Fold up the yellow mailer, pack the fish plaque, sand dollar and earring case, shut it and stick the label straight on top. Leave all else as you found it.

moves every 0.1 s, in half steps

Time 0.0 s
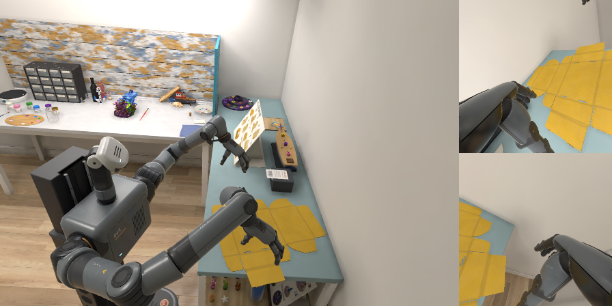C534 R543689388500600500594500465096t517487622i529606624m506607625r482607621e455663338 L524698511501600500406501533096t517513622i529394623m506393625r482393621e442711548

hold
R500498500 L500498500
R500490500e500490500 L500490500e500490500
R500480500e500480500 L500480500e500480500
R498472499e500472500 L498472499e500472500
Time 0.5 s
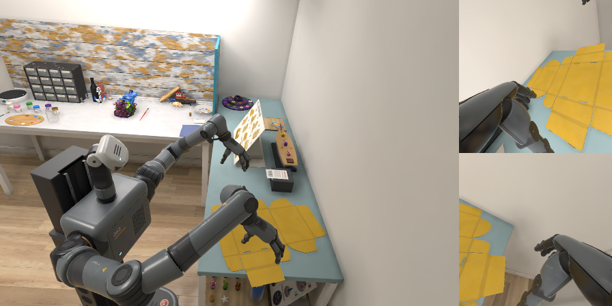C534 R543687388500600500594500465096t517487622i529606624m506607625r482607621e456661338 L524696511501600500406501533096t517513622i529394623m506393625r482393621e442709548

R498466499e500466500 L498466499e500466500
R500456500e500460500 L500458500e500460500
R500450500e500454503 L500450500e503454500
R500450500e499454502 L500448500e504452501
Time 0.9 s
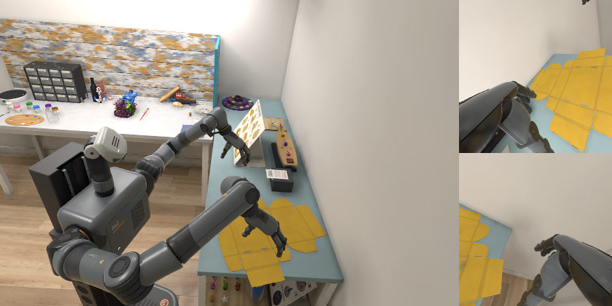C534 R543679388500600500594500465096t517487622i529606624m506607625r482607621e455652338 L524688511501600500406501533096t517513622i529394623m506393625r482393621e443700548

R498454499e500458500 L498454499e502456501
R498458499e500460500 L498460499e500460500
R500460500e500460500 L500460500e500462500
R500460500e500458500 L500458500e500460500
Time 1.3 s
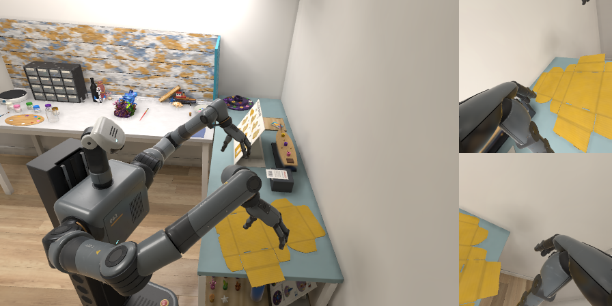C534 R543668388500600500594500465096t517487622i529606624m506607625r482607621e455643339 L524677511501600500406501534096t517513622i529394623m506393625r482393621e443691548

R499462502e500460500 L500462500e498460499
R500460500e500460500 L500460500e500460500
R500460500e500460500 L500460500e500460500
R500458500e500460500 L500458500e500460500
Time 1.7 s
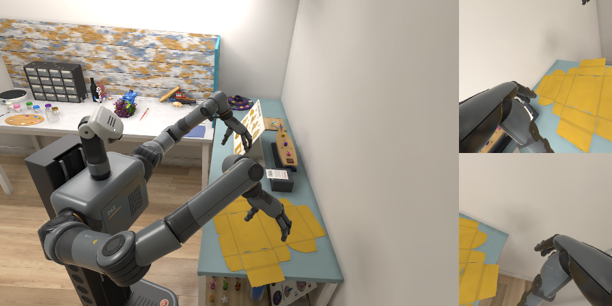C534 R543659388500600500594500465096t517487622i529606624m506607625r482607621e455634339 L524668511501600500406501533096t517513622i529394623m506393625r482393621e443682548

R500460500e500460500 L500460500e500460500
R498462499e500460500 L500462500e497462500
R498460499e500460500 L498460499e500460500
R500460500e500460500 L498460499e500462500
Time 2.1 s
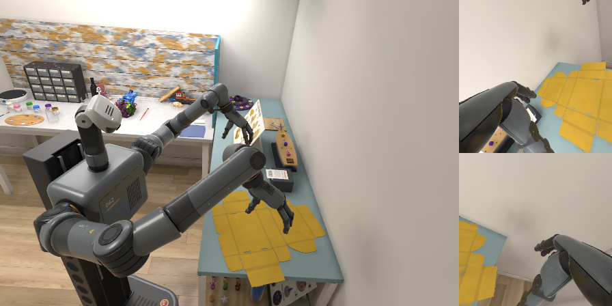C534 R543650388500600500594500465096t517487622i529606624m506607625r482607621e455625339 L524659511501600500406501533096t517513622i529394623m506393625r482393621e443673548

R500458500e500460500 L500460500e500460500
R500458500e500460500 L500458500e500460500
R500460500e500460500 L499458502e500458500
R500462500e500460500 L500460500e500460500
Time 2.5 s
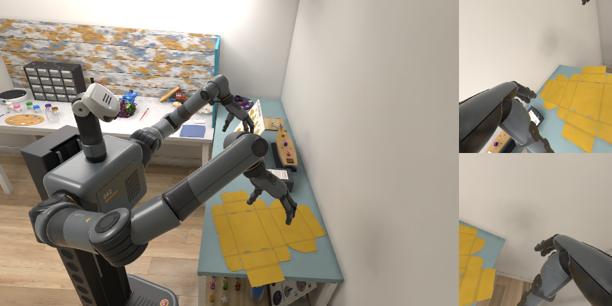C534 R543642388500600500594500465096t517487622i529606624m506607625r482607621e455616339 L524651511501600500406501534096t517513622i529394623m506393625r482393621e443664548

R498462499e500460500 L500462500e498462499
R498460499e498460499 L500462500e498462499
R500460500e500460500 L498460499e500460500
R500458500e500460500 L498458499e500458500
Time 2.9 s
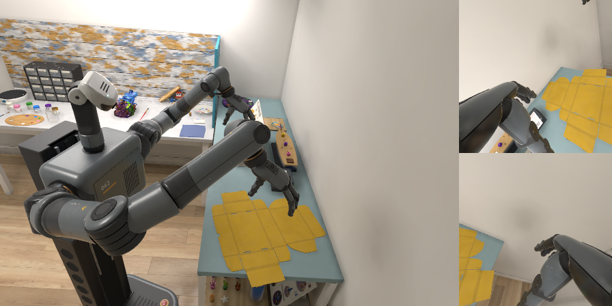C534 R543632388500600500594500465096t517487622i529606624m506607625r482607621e455607339 L524641511501600500406501533096t517513622i529394623m506393625r482393621e443655548

R500460500e500460500 L500460500e500460500
R500466500e501462498 L500464500e497464500
R500472500e501466496 L500472500e494468500
R500482500e500476497 L500482500e494478500
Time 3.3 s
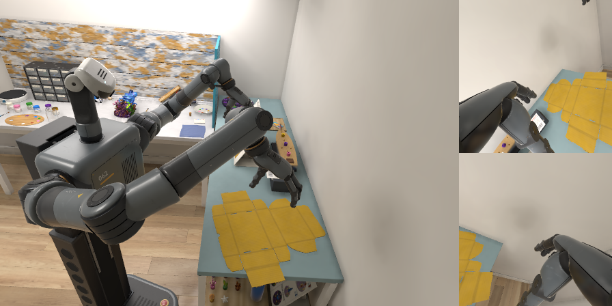C534 R543625388500600500594500465096t517487622i529606624m506607625r482607621e456599338 L524634511501600500406501533096t517513622i529394623m506393625r482393621e442647548

R498492499
hold
L500498500
hold
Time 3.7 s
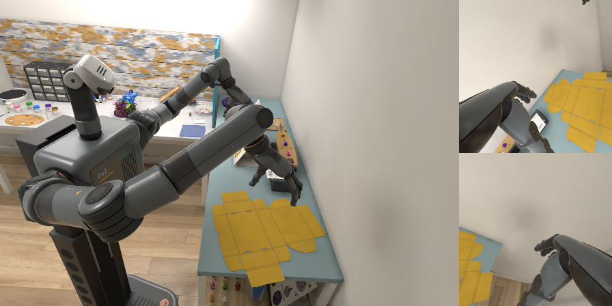C534 R543624388500600500594500465096t517487622i529606624m506607625r482607621e455598338 L524633511501600500406501533096t517513622i529394623m506393625r482393621e442646548

hold
hold
R500500503
R501504511506498500500
R501510523514498499500
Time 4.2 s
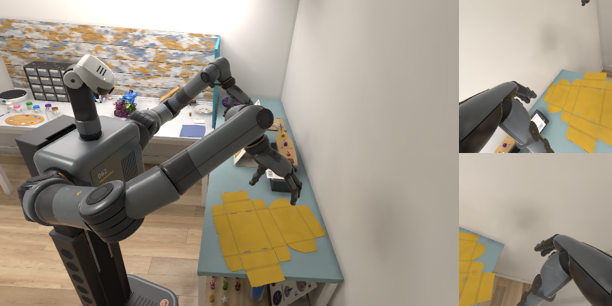C534 R543624389500600502594500466096t517487622i529606624m506607625r482607621e456598338 L524633511501600500406501533096t517513622i529394623m506393625r482393621e442646548

R501516535524498497500
R499520550532496496500e503522487
R496522563542496497500e502524486
R491518574552498501500e503534484
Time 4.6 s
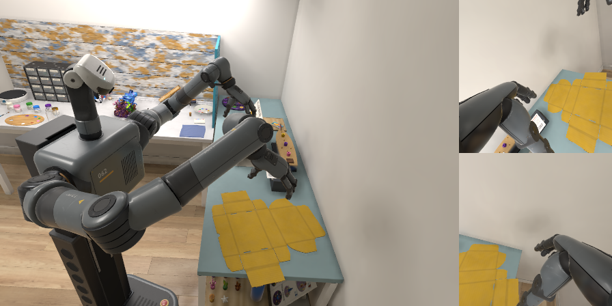C534 R543629403502595530595507469096t517487622i529606623m506607625r482607621e456603336 L524633511501600500406501534096t517513622i529394623m506393625r482393621e442646548

R486512583564498503500e504548480
R482500590574502506500e500554476
R475484590584506513500e499556477
R469464584595510519500e496562475
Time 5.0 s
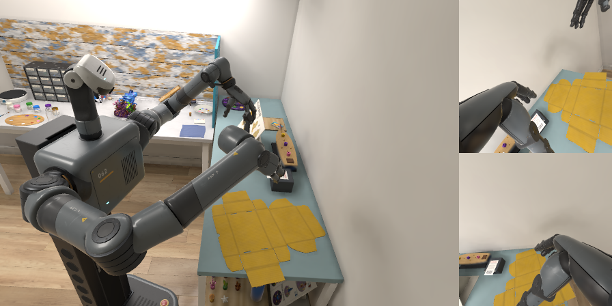C534 R538626425499563577593529478096t517487622i529606623m506607625r482607621e457614332 L524633511501600500406501533096t517513622i529394623m506393625r482393621e442646548

R468440567605514529500e490570470
R467420543615518539500e485576471
R475406513621520550500e481580473
R489402477626520560500e474580472
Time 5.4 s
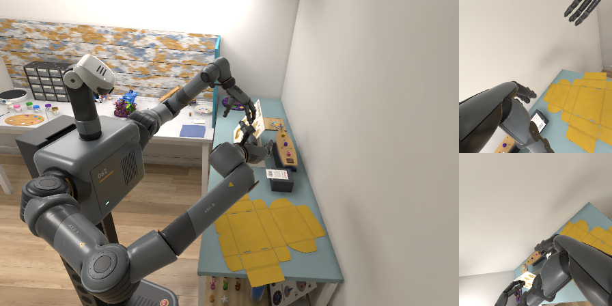C534 R533606433506482598576564508096t517487622i529606623m506607625r482607621e454629326 L524633511501600500406501533096t517513622i529394623m506393625r482393621e442646548

R503404436631520569500e468576472
R517422398633520576500
R530450369634520581500
R537486346636518582500
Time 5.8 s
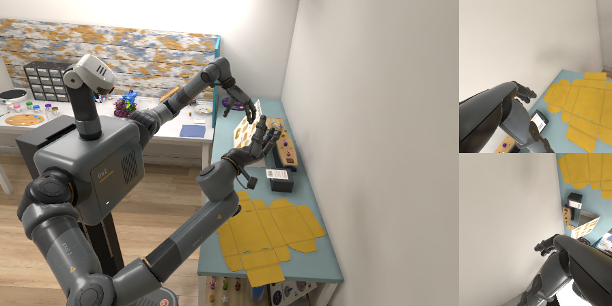C534 R538590412542424550546565560096t517487622i529606623m506607625r482607621e446645320 L524633511501600500406501534096t517513622i529394623m506393625r482393621e442646548

R537528333634518583500
R533570332634518583500
R522604341631520581500
R506634356626524578500
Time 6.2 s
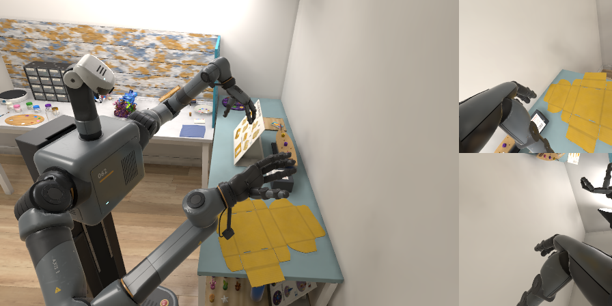C534 R546608369588467466535497594096t517487622i529606623m506607625r482607621e433660317 L524633511501600500406501534096t517513622i529394623m506393625r482393621e442646548

R486656379620526576500e436560497
R467666404612530572500e436550497
R447666427602532568500e436542500
R431660448594534566500e438538501
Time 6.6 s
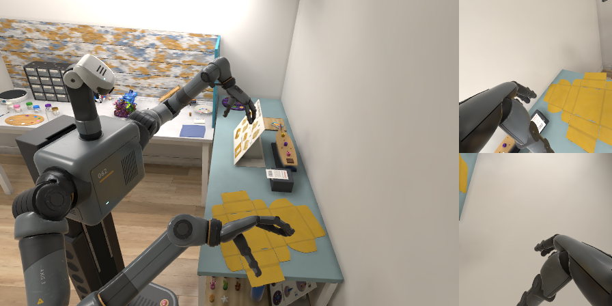C534 R537647349574549453567456560096t517487622i529606623m506607625r482607621e419672316 L524633511501600500406501534096t517513622i529394623m506393625r482393621e442646548

R420650467583536563500e442532502
R412634482573536559500e446526504
R409614495560534556500e451520505
R411596502549532551500e456514504
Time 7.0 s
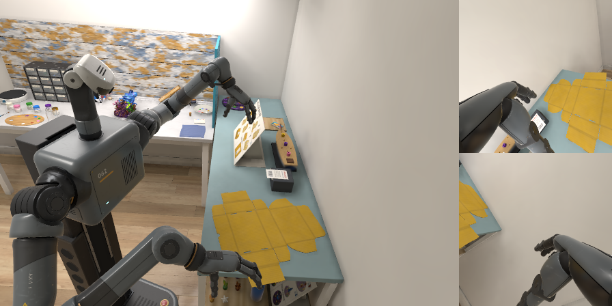C534 R516676347534591477593469518096t517487622i529606623m506607625r482607621e406678317 L524633511501600500406501533096t517513622i529394623m506393625r482393621e442646548

R417578504541530544500e460512503
R424564508532526539500e466510502
R437548508525520532500e475506502
R449534506517516526500e480504501
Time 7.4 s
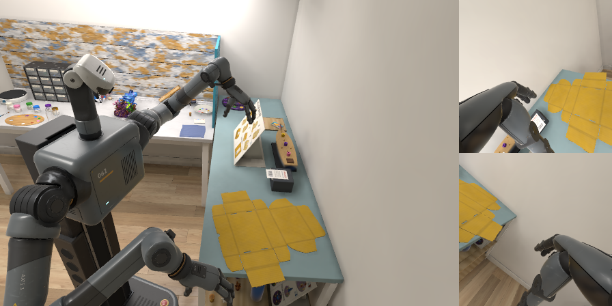C534 R500689349507600496600493496096t517487622i529606623m506607625r482607621e398680318 L524633511501600500406501533096t517513622i529394623m506393625r482393621e442646548

R463524505511510518500e487504502
R480512504506506511500e494502500
R493504502
hold
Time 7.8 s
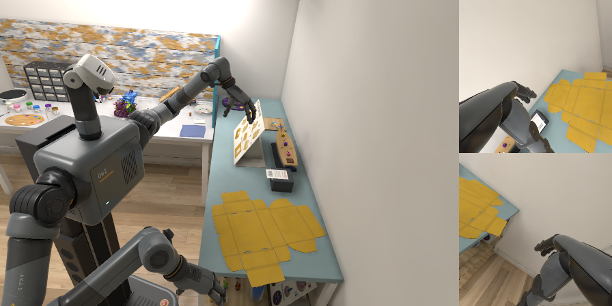C534 R496691350500600500600500492096t517487622i529606623m506607625r482607621e396681318 L524633511501600500406501533096t517513622i529394623m506393625r482393621e442646548

hold
L500502500
L503508500
L507520501500498503500e503512497
L513536501499494504500e505522494
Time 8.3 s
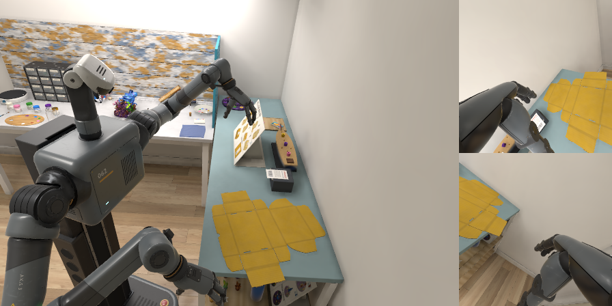C534 R496691350500600500600500492096t517487622i529606623m506607625r482607621e396681318 L525635511500600500406500533096t517513622i529394623m506393625r482393621e442647547

L518552497499494504500e509532489
L524568491499494507500e509540487
L524578484501494508500e512544484
L524588473501496508500e513552479
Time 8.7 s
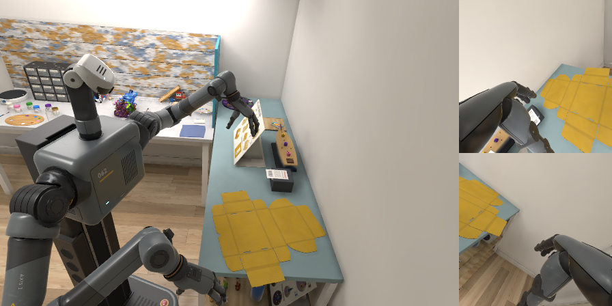C534 R496691350500600500600500492096t517487622i529606623m506607625r482607621e396681318 L530649509494600499404495528096t517513622i529394623m506393625r482393621e444655545

L524594457502498507500e515558473
L523598440502500507500e519560466
L519598426500502506500e521562460
L514592408500506503500e521564455
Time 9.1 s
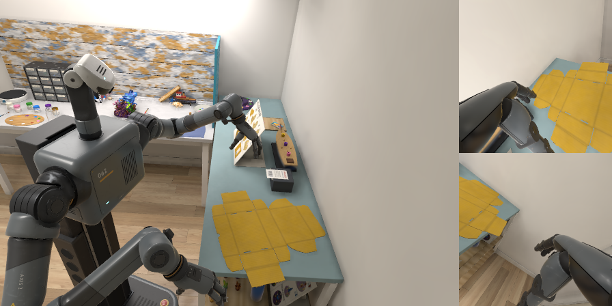C534 R496691350500600500600500492096t517487622i529606623m506607625r482607621e396681318 L534671497488599500405489528096t517513622i529394623m506393625r482393621e448668538

L509582393502510501500e525560450
L501572381500514500500e526556446
L493560374500516497500e525552445
L486546371500518494500e523546443
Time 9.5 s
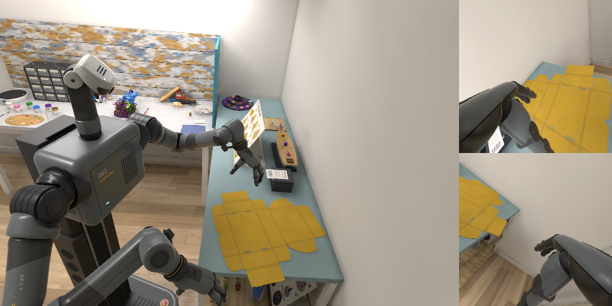C534 R496691350500600500600500492096t517487622i529606623m506607625r482607621e397681318 L535687471488599502408489538096t517513622i529394623m506393625r482393621e454681526

L480532371498518493500e522540442
L475520380497518492500e519534445
L473510391495518490500e515528452
L473504407497516492500e513522458
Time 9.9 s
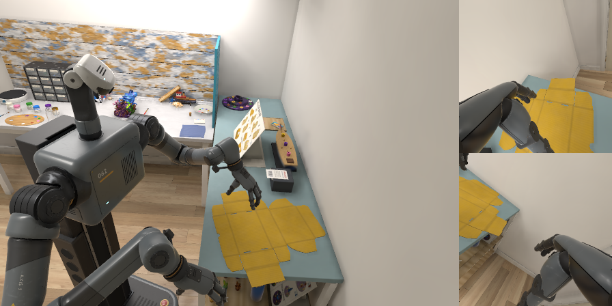C534 R496691350500600500600500492096t517487622i529606623m506607625r482607621e396681318 L529692444495600502414495550096t517513622i529394623m506393625r482393621e459688514

L474500424497512492500e512516465
L479498442497510495500e507512474
L485498463497506497500e505508483
L492500482498504499500e501504493
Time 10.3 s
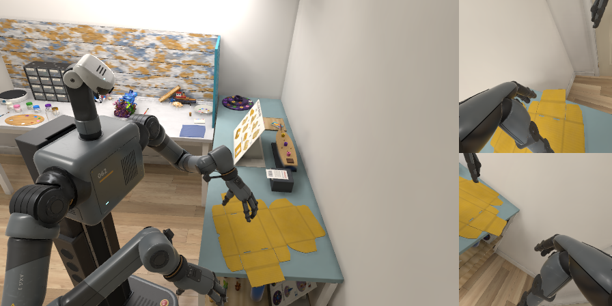C534 R496691350500600500600500492096t517487622i529606623m506607625r482607621e396681318 L525691431499600500417499556096t517513622i529394623m506393625r482393621e461691508

L498500496
hold
hold
hold
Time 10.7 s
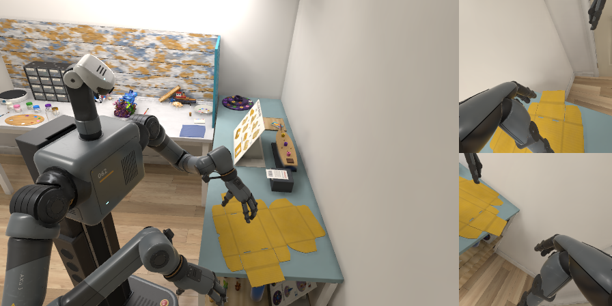C534 R496691350500600500600500492096t517487622i529606623m506607625r482607621e396681318 L525691430500600500418500557096t517513622i529394623m506393625r482393621e461691507

B498500499
B492500495
B482500489
B472500483
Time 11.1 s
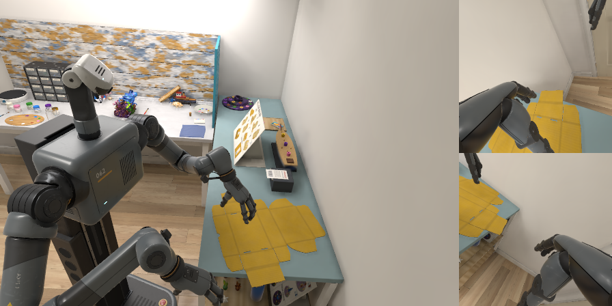C534 R492692350499600500600501490096t517487622i529606623m506607625r482607621e391681319 L522692429499600500419499558096t517513622i529394623m506393625r482393621e459691508

B463501477
R490496502 L492496501 B455501471
R494498500 B448502468
L497498500 B442502466
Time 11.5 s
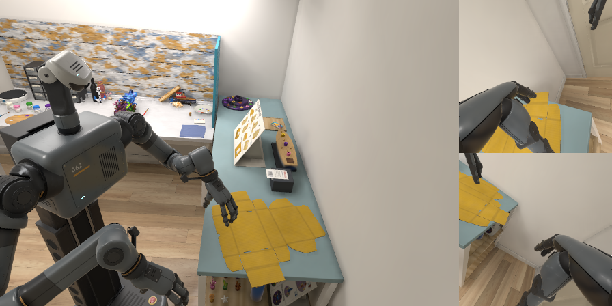C534 R467692349500600500598500482096t517487622i529606623m506607625r482607621e364681327 L503692426500600500424499565096t517513622i529394623m506393625r482393621e447691509

B437502464
R496498502 B434502463
B433502461
B433503460
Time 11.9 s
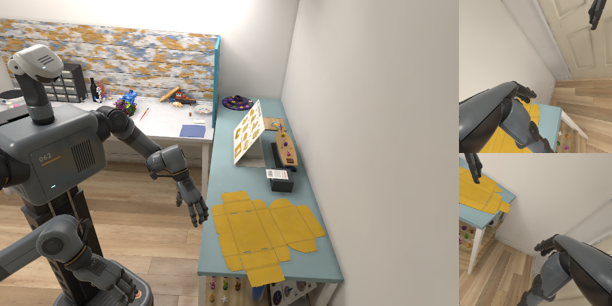C534 R430691353500600500596500471096t517487622i529606623m506607625r482607621e326681343 L475691425500600500432500573096t517513622i529394623m506393625r482393621e430691514

B434503461
B437502464
B442502468
B448502470
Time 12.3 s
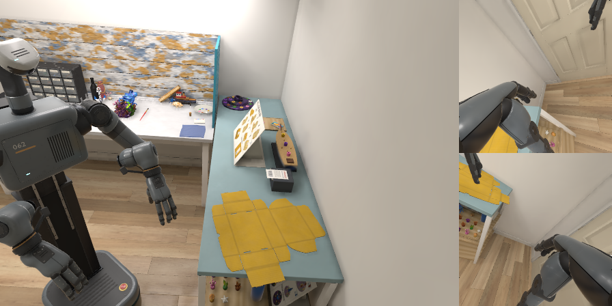C534 R395691360500600500592500460096t517487622i529606623m506607625r482607621e291681362 L448691427500600500441500580096t517513622i529394623m506393625r482393621e413691520

B455501473
R504502498 B463501480
B472501484
R507502498 L506502500 B482501489
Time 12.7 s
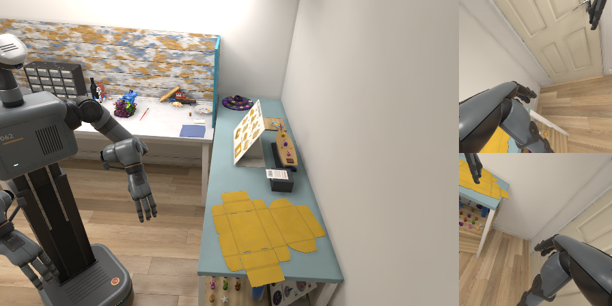C534 R374691367500600500589500454096t517487622i529606623m506607625r482607621e270681376 L432691429500600500447500585096t517513622i529394623m506393625r482393621e404691525

B492500497
R505502497 L505504497 B502500505
B511501515
B519501527
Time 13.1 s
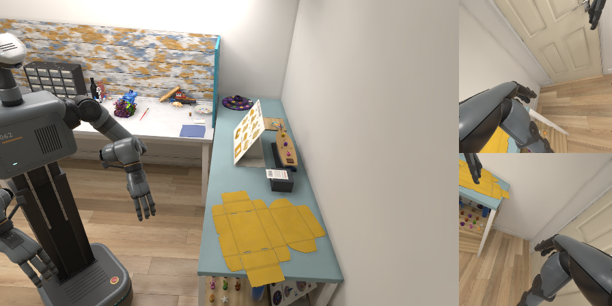C534 R376691368500600500589500455096t517487622i529606623m506607625r482607621e272681375 L433691431500600500445500584096t517513622i529394623m506393625r482393621e403691527

R506502500 L506502500 B527501538
B534502548
R506502500 L504502501 B540502558
B545503564
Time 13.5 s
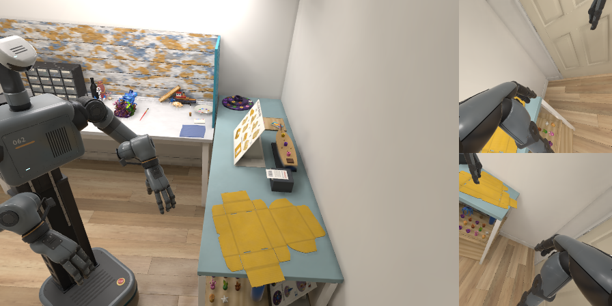C534 R399691369500600500594500467096t517487622i529606623m506607625r482607621e300681362 L447691439500600500435500576096t517513622i529394623m506393625r482393621e406691531

B549503569
R503500503 L502500501500498500500 B551504574
B551504575
B550504573
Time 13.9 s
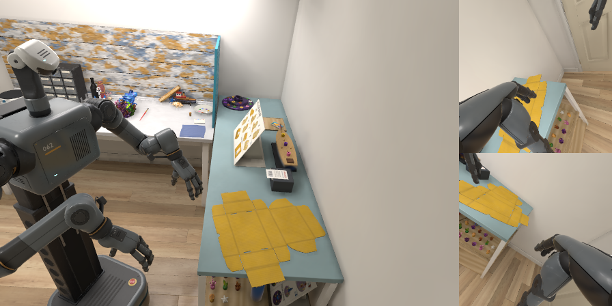C534 R445692380500600500600500491096t517487622i529606623m506607625r482607621e345681349 L474691460500600500418500557096t517513622i529394623m506393625r482393621e411691538

B548503568
L499500502 B544503563
B539503557
B533502548
